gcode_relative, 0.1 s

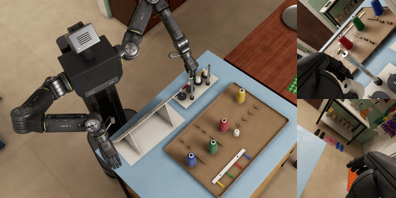R 534 -118 396, 0 0 -100, 100 0 0, 81, tips 13 -10 103, 18 89 104, 3 90 105, -11 90 102, -24 88 86. L 221 488 186, -1 0 -100, -99 -10 1, 22, tips 12 -21 104, 20 -55 105, 5 -56 105, -9 -36 47, -18 -35 43. Base. Camera 1179 -143 1763, -51 18 -84, 49 86 -11

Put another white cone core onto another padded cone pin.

T2 G91 G1 X-0.1 Y0.3 Z-5.3 A0.2 B-0.3 C0.0 S6.7
